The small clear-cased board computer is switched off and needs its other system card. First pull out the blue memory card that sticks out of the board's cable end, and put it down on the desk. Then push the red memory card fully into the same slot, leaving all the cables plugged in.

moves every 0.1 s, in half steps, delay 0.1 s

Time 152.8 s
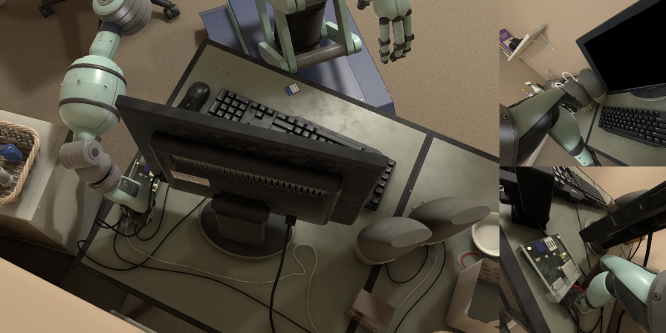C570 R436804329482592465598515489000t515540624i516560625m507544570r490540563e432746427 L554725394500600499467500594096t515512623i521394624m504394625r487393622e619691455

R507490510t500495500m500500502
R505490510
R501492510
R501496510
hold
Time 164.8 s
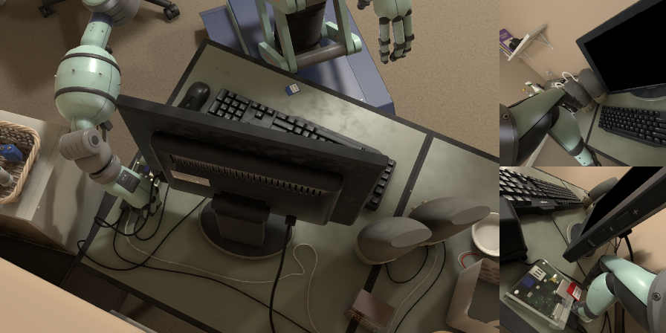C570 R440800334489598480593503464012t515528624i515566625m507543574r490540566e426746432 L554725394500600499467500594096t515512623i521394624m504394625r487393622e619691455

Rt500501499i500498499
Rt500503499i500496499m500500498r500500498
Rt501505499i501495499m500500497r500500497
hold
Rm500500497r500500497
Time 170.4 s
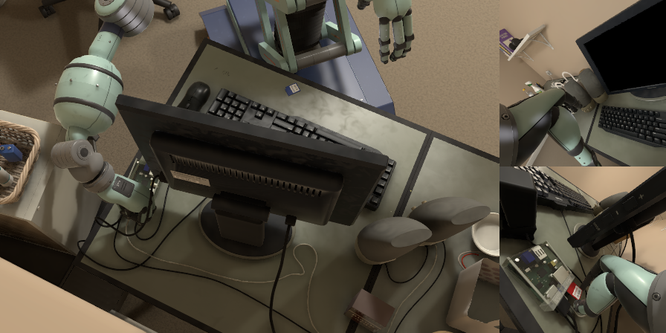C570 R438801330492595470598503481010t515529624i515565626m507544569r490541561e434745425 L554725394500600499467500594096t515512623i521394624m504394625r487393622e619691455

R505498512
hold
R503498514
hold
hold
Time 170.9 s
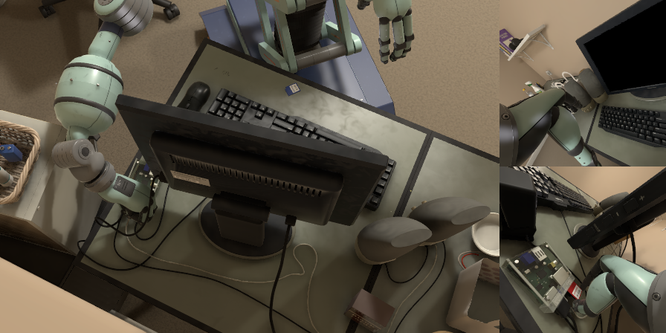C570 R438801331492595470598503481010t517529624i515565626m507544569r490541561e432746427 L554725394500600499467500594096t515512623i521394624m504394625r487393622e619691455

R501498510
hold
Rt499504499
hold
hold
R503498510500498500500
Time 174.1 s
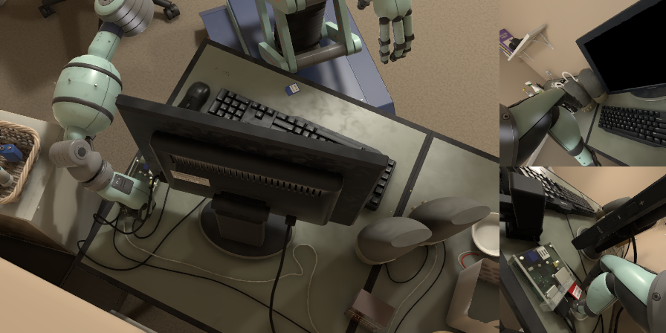C570 R437801331493595470599503486010t516529624i515565626m507544569r490541561e434745425 L554725394500600499467500594096t515512623i521394624m504394625r487393622e619691455

R500498508498510500500
R499498510500512500500
R499498510500512500500
hold
hold
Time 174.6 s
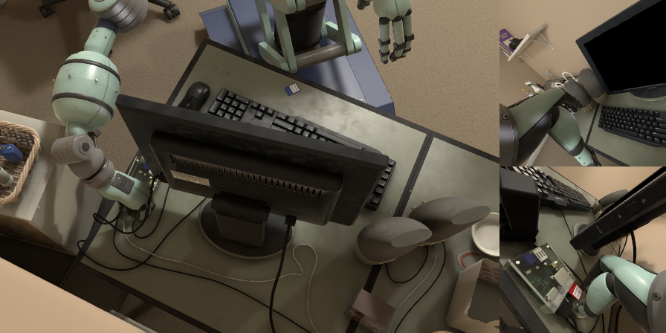C570 R437801332490595471597503478010t516529624i515565626m507544569r490541561e430746429 L554725394500600499467500594096t515512623i521394624m504394625r487393622e619691455

R500496508
R498496508
R498498508
hold
hold
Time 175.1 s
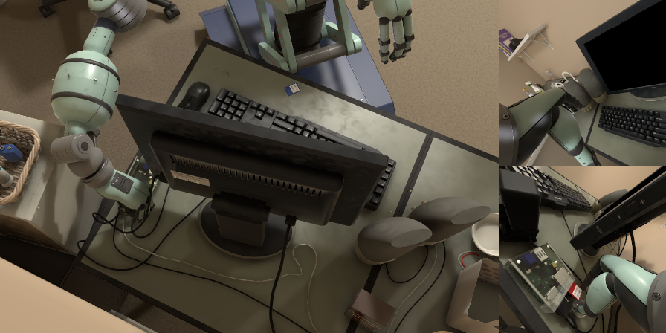C570 R437801332490595471597503478010t516529624i515565626m507544569r490541561e430746429 L554725394500600499467500594096t515512623i521394624m504394625r487393622e619691455

hold
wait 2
R502500508
R502502508502500498500
hold
R500498508502498500500
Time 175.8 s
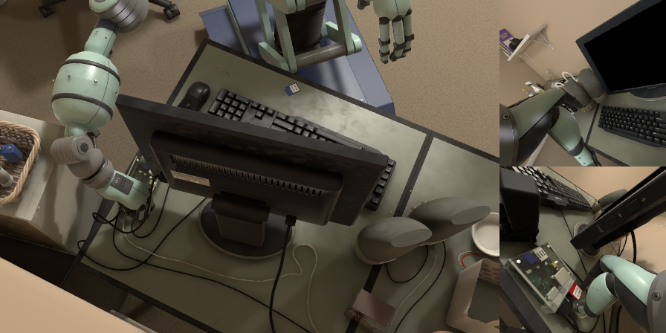C570 R437801332491595472597502478010t516529624i515565626m507544569r490541561e431746428 L554725394500600499467500594096t515512623i521394624m504394625r487393622e619691455

R501498510
hold
R501498510
hold
R500498508
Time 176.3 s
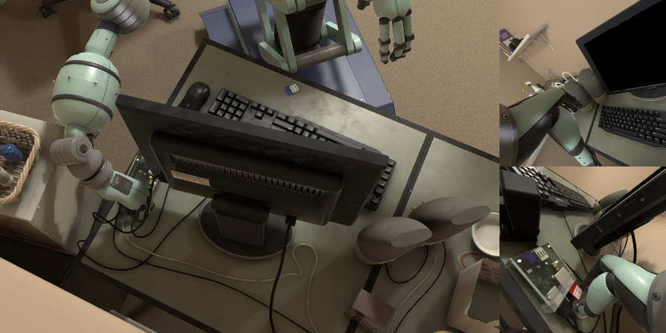C570 R437801332491596472598503479010t516529624i515565626m507544569r490541561e431746428 L554725394500600499467500594096t515512623i521394624m504394625r487393622e619691455

hold
hold
hold
R504498508
R506498508498498500500
R508498508498496500500
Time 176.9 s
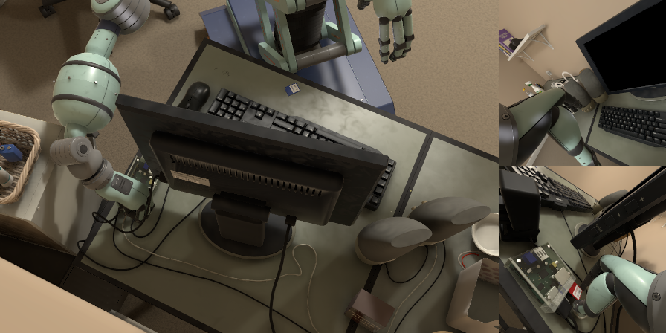C570 R437801332491596472598503479010t516529624i515565626m507544569r490541561e431746427 L554725394500600499467500594096t515512623i521394624m504394625r487393622e619691455

R508498508
R506498508500498498500
R504498508500498496500
R504498508
hold
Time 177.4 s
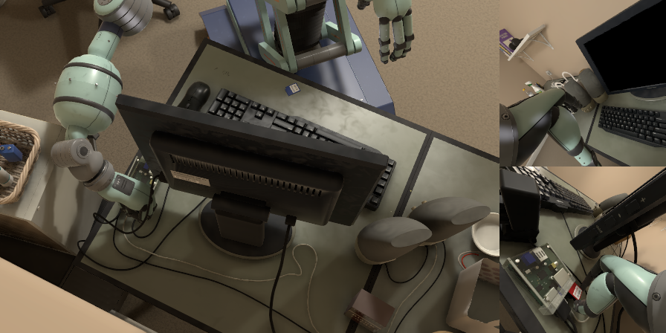C570 R438802331494596472598501482010t515529624i515564626m507544569r490541561e433746426 L554725394500600499467500594096t515512623i521394624m504394625r487393622e619691455

hold
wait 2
R501498510500502500500
R499498510500504500500
R497498510500504500500
R497496510498504500500
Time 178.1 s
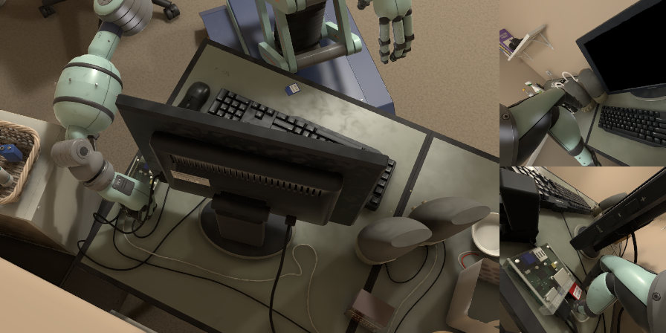C570 R438802331493596472598501480010t515529624i515565626m507544569r490541561e433746427 L554725394500600499467500594096t515512623i521394624m504394625r487393622e619691455

R499496510498504502500
R499498510500504502500
hold
hold
hold
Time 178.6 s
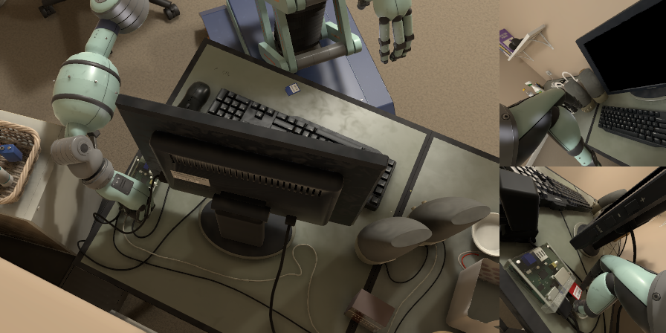C570 R437801332491596472597502477010t516529624i515565626m507544569r490541561e431746428 L554725394500600499467500594096t515512623i521394624m504394625r487393622e619691455

R501498510
hold
hold
hold
hold
R501498510
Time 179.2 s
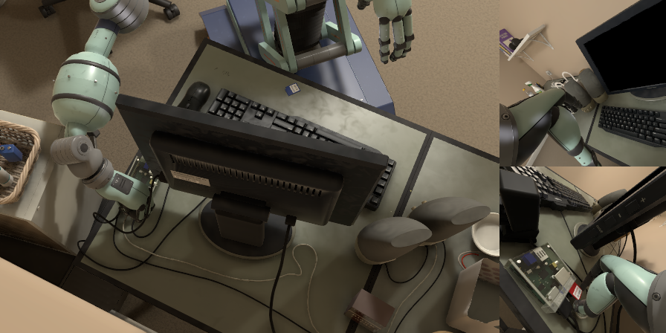C570 R437801332491596472597502478010t516529624i515565626m507544569r490541561e431746428 L554725394500600499467500594096t515512623i521394624m504394625r487393622e619691455

R501496510500500498500
R501496510500498498500
R503496510498496500500
R505498510498496500500
hold
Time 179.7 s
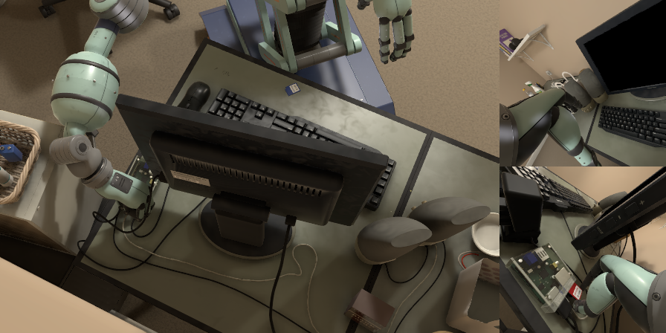C570 R437801332493595471598502480010t516529624i515565626m507544569r490541561e430746428 L554725394500600499467500594096t515512623i521394624m504394625r487393622e619691455

R503498510500498500500
R503498512500498500500
hold
hold
hold
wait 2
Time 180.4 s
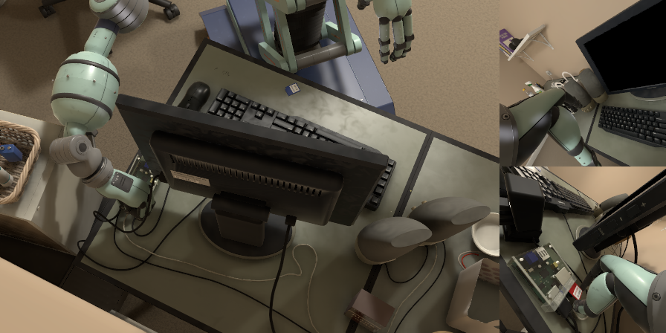C570 R437801333493596471598502481010t516529624i515565626m507544569r490541561e430747428 L554725394500600499467500594096t515512623i521394624m504394625r487393622e619691455

hold
Rt500502500i500498500
Rt500499500i500499500
Ri500501500
Rt500499500
Rt500499500i500501500
Rt500499500i500502500
Rt500498500i500502500
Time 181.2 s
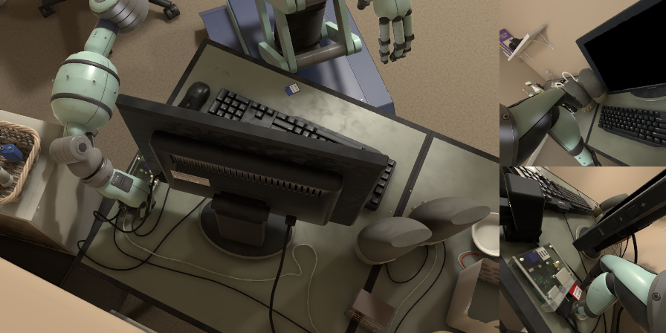C570 R437801333493596471598502481013t515527624i515566626m507544569r490541561e430746428 L554725394500600499467500594096t515512623i521394624m504394625r487393622e619691455

Rm500500501r500500501
Rm500499503r500499503
Rm500499504r500499504
Rm499499503r500499504
Rm499500502
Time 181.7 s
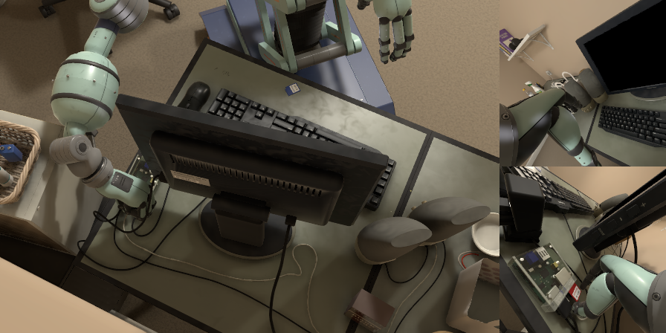C570 R437801333493596471598502481015t515526624i515568626m507543572r490540565e430746428 L554725394500600499467500594096t515512623i521394624m504394625r487393622e619691455

Rm499501502
hold
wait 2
R502488506t500497500i500503500
R502476502t500494500i500506500
R502470504500506498500t500491500i500509500e515484479
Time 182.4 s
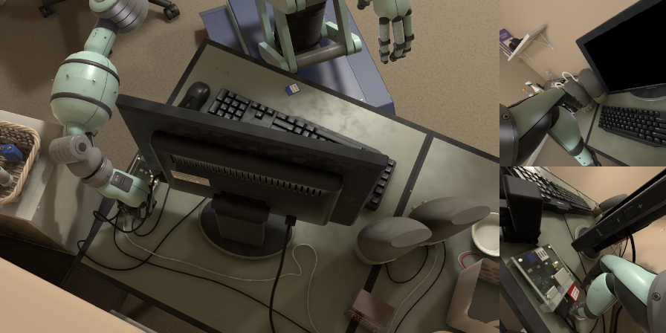C570 R437800332493596471598502481018t515524624i516570626m506544574r490540566e430746428 L554725394500600499467500594096t515512623i521394624m504394625r487393622e619691455

R502470508502516494500t500489500i499510500e500486494
R499476512504526492500t500488500i499511500e492498504
R499486512505532490500t500488500i500511500e494506508
R499494510505534488500t500489500i500511500e496506506
R499494510503534488500t500489500i500511500
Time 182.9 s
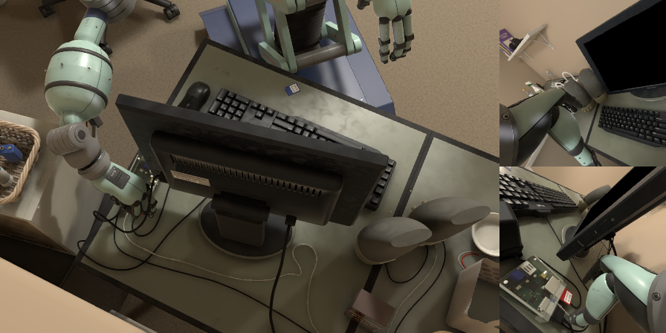C570 R437794333494597477591496458045t515506625i515588626m506544574r490540566e423744434 L554725394500600499467500594096t515512623i521394624m504394625r487393622e619691455

R499494510503536488500t500489500i500511500
R499494510503536488500t500488500i500511499
R499494510505534488500t500489499i500510498
R499494512505534488500t500493498
R499496512505534488500
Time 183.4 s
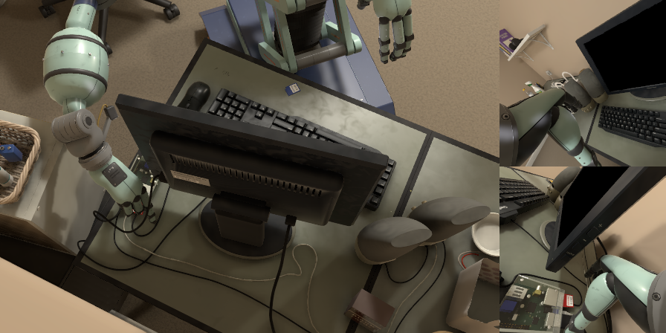C570 R437793335498599483574490433068t515491624i515603625m506544574r490540566e418743440 L554725394500600499467500594096t515512623i521394624m504394625r487393622e619691455

R499496512503534488500
R499496512503534490500
R499498512505534490500
R501498512505534488500
R501500512505534488500
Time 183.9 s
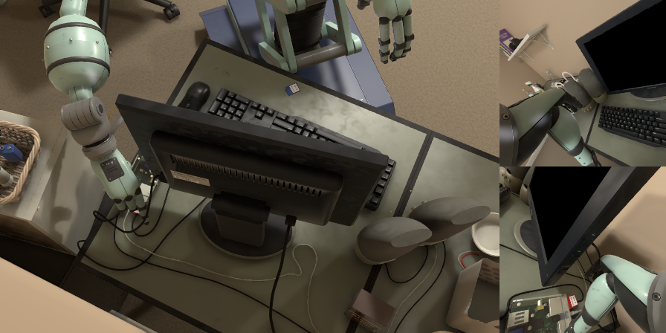C570 R438793338504599488544488411071t515488623i515604624m506544574r490540566e411738447 L554725394500600499467500594096t515512623i521394624m504394625r487393622e619691455

R501500514505536488500
R501500514505536488500
R501502514505534488500
R503504514505534488500
R501502514505534490500
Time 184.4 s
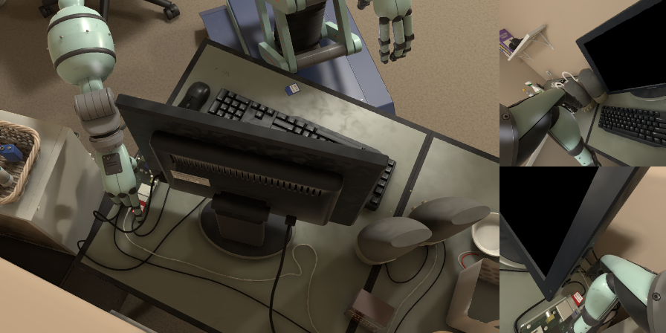C570 R438794340511599491514490402071t515488623i515604624m506544574r490540566e409735449 L554725394500600499467500594096t515512623i521394624m504394625r487393622e619691455

R501502516505536490500
R501502516505536488500
R501502514505534488500
R501502514505534488500
R503504514503532490500
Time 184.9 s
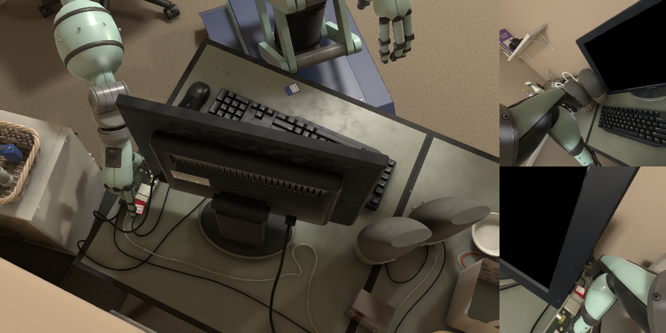C570 R439795344519598492478496403071t515488623i515604624m506544574r490540566e408733452 L554725394500600499467500594096t515512623i521394624m504394625r487393622e619691455

R501502510502522494500
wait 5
R498498504
hold
hold
hold
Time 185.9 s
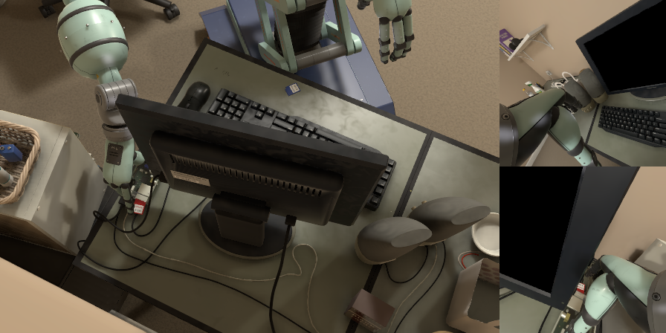C570 R439795345520597491468498405071t515488623i515604624m506544574r490540566e408733452 L554725394500600499467500594096t515512623i521394624m504394625r487393622e619691455

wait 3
Rt500499500i503503499m500498498r500500497
Rt500493498i504503499m500499497
Rt500490496m500499497
Rt499489495i504503499m500500497r500499498
Rt499490495i503503499m500500497r500499498
Rt499492496m500500497r500499498
Ri501503499m500499497r500499498
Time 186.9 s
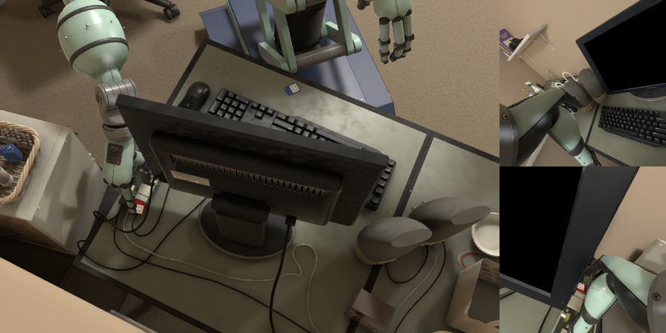C570 R439795345520597491468498405083t514475617i521602625m506543569r490539561e408733452 L554725394500600499467500594096t515512623i521394624m504394625r487393622e619691455

Rr500499498
Rm500499498r500499498
Rm500499498
Rm500499498
Rm500499498
Rt500497498i500503499
hold
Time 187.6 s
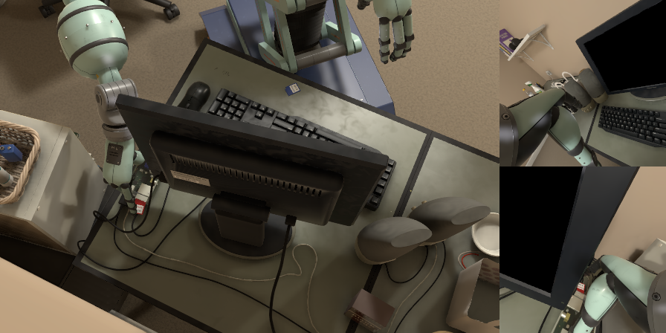C570 R439795345520597491468498405083t514474617i521603625m506541565r490538559e408733452 L554725394500600499467500594096t515512623i521394624m504394625r487393622e619691455

hold
Ri501503499
hold
Ri500503499
Ri500503499
Ri500503499
Ri500503499
Ri500503499
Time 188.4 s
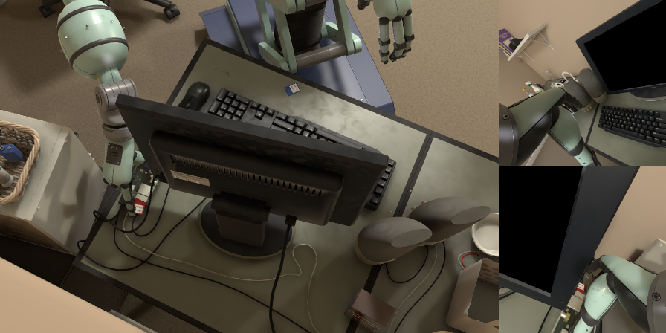C570 R439795345520597491468498405089t514471615i522610623m506541564r490538559e408733452 L554725394500600499467500594096t515512623i521394624m504394625r487393622e619691455

Ri500503499
Ri500503499
Ri500503499
R500500506500500498500t500499500i500501500
R502508508500506496500i500501500
R505514510500510492500i500501500
R503520510497508490500t499499499
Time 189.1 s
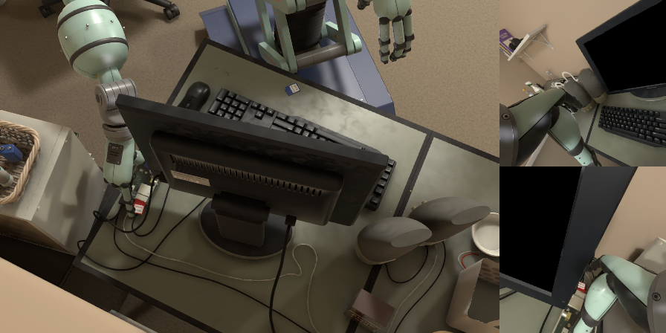C570 R440796345522597490465499406087t514475618i522613621m506541564r490538559e407733452 L554725394500600499467500594096t515512623i521394624m504394625r487393622e619691455

R498520508498504492500t499498499
R498518506
R498516502498500498500t500499499
R498514500t500498499i500501499
R498510500
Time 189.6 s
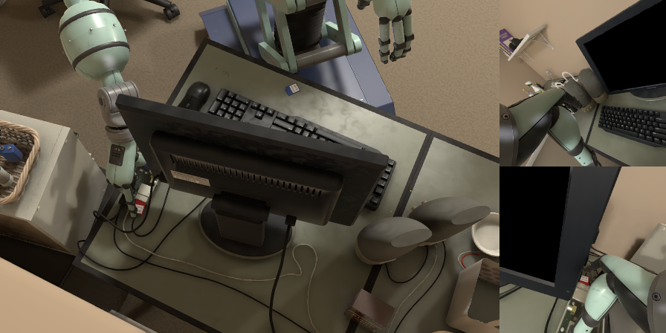C570 R440801346527596489463499407087t514475617i522613621m506541564r490538559e407734452 L554725394500600499467500594096t515512623i521394624m504394625r487393622e619691455

R498508500t500498499i500501500
R496508500t500499500i500501500
hold
Ri500501500
Rt499498499
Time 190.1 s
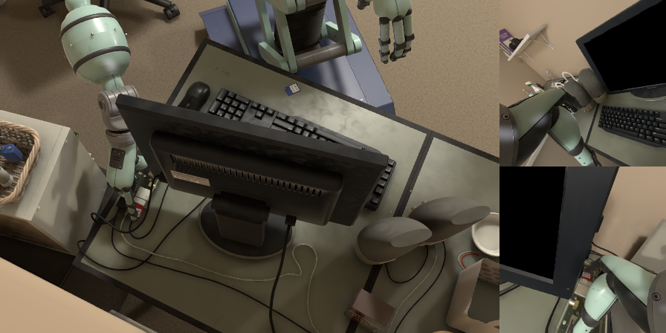C570 R440804345527596488463499407085t515477619i522613621m506541564r490538559e408735452 L554725394500600499467500594096t515512623i521394624m504394625r487393622e619691455

Rt499498499i500501500
Rt500498499i500501499
Rt500498499i500501499
Rt500499499
Rt499499499i500501499
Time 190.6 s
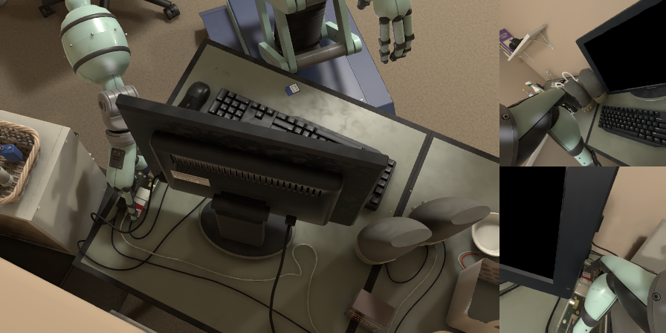C570 R440804345527596488463499407086t515475618i522613621m506541564r490538559e408735452 L554725394500600499467500594096t515512623i521394624m504394625r487393622e619691455

Rt500498499
R498496504502500500500t499497498
R498492502504500498500i500501499
R498492498504500498500
R496492498504500498500t500499499i500501499
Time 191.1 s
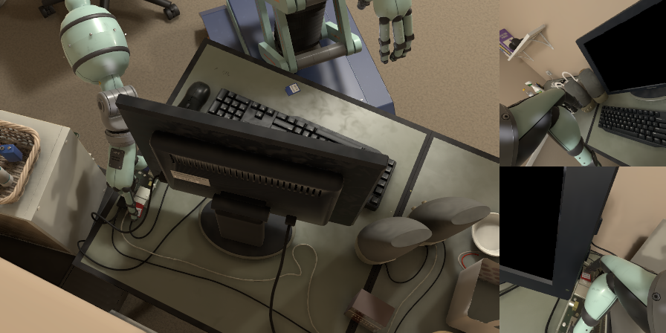C570 R440803345528596490463501407089t514471615i522611622m506541564r490538559e408735452 L554725394500600499467500594096t515512623i521394624m504394625r487393622e619691455

R496496498504500498500i500501500
R496498498
Ri500501500
Rt500499500i500501500
hold
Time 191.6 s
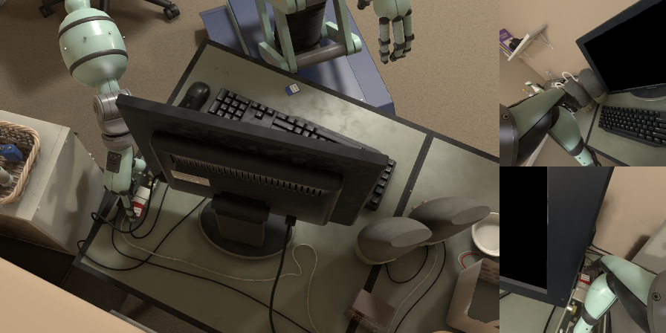C570 R439803344529595493463504407090t514470614i522611622m506541564r490538559e409736450 L554725394500600499467500594096t515512623i521394624m504394625r487393622e619691455

hold
R498498502t500501500i500502499
Ri500502499
Rt500501500i500502499
Rt499499500i500502499
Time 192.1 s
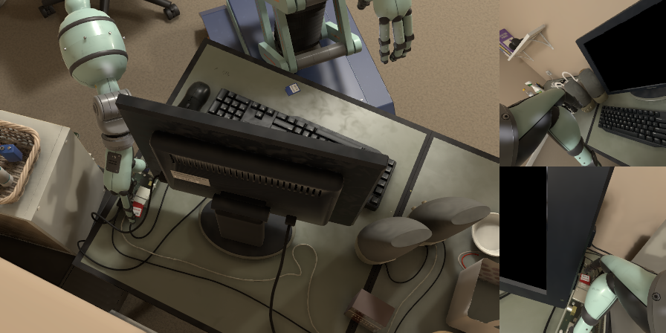C570 R439803344529595492463504407091t514471615i522613621m506541564r490538559e409737450 L554725394500600499467500594096t515512623i521394624m504394625r487393622e619691455

Rt499500501i500503499
R498500504
R498504504i500502499
R496504504502502500500
R498504506504502500500t499495497
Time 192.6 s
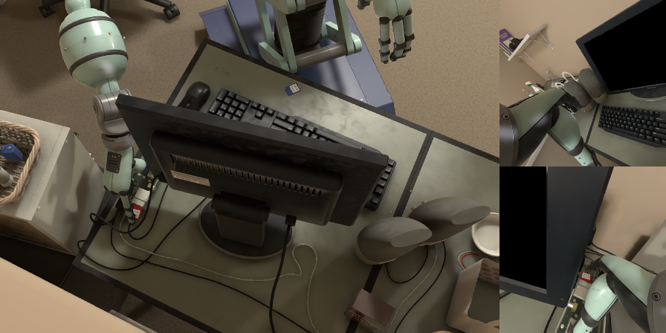C570 R439803344529596493463504407087t514476618i522615620m506541564r490538559e409737450 L554725394500600499467500594096t515512623i521394624m504394625r487393622e619691455

hold
R500500506t499495497
R500498508
R498498508t500499500i501503499
R498498508
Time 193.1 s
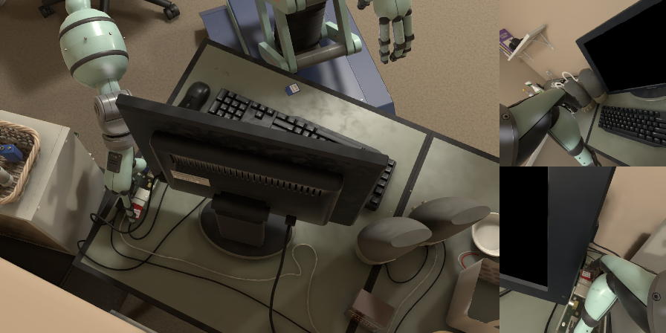C570 R439803345529596494463505407091t513471615i522615620m506541564r490538559e409737450 L554725394500600499467500594096t515512623i521394624m504394625r487393622e619691455

Ri500503499
R500496506498502500500t499495497i499500500
Rt499495497
R498496506498502500500
R498498506496502500500
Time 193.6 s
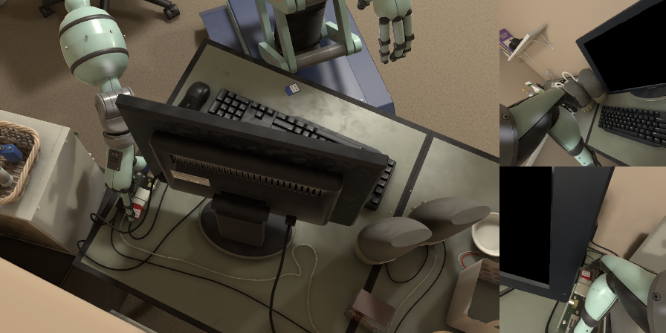C570 R439803346529596493461505408092t513472615i522616619m506541564r490538559e408736451 L554725394500600499467500594096t515512623i521394624m504394625r487393622e619691455

hold
R498496504498502502500
Ri501501499
R498496504498500500500
hold
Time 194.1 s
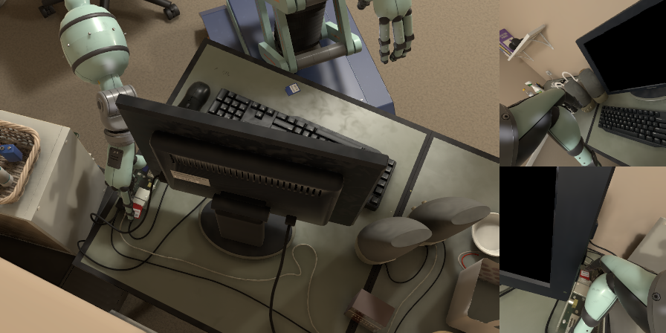C570 R439803346528596491461502408091t513471615i522615620m506541564r490538559e408735452 L554725394500600499467500594096t515512623i521394624m504394625r487393622e619691455

hold
Ri500503499
hold
hold
Ri499500500
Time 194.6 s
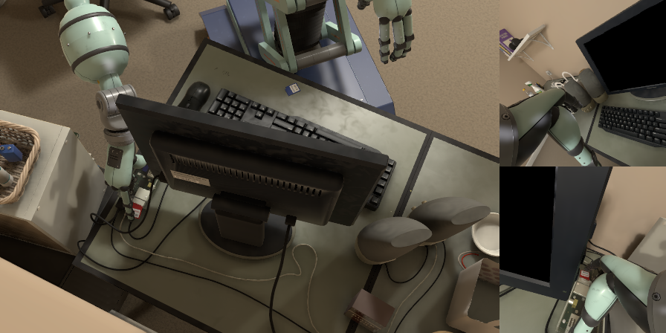C570 R439803346528596491461502408092t513471615i523616620m506541564r490538559e408735452 L554725394500600499467500594096t515512623i521394624m504394625r487393622e619691455

R498496502502500500500
R498492502504500498500
R498490500
R498494496502500498500
R496498492504498498500i501500500
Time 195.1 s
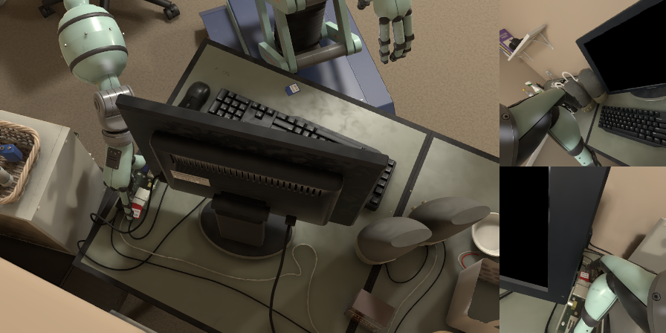C570 R439801345529595493461505408092t513471615i522616620m506541564r490538559e408735451 L554725394500600499467500594096t515512623i521394624m504394625r487393622e619691455

R496500492506498498500
R496502496506500498500
R498504500506500498500
R500504502504500498500
R498502504504500500500
